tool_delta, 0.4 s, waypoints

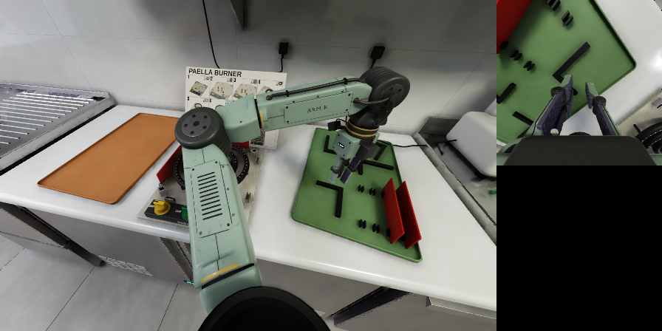R 257 382 365, -1 100 -1, -92 -2 -40, 22. Base. Head 11 43. Camera 488, 0 68 73, 100 0 0

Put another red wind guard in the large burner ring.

R566405502501499563500 E499500
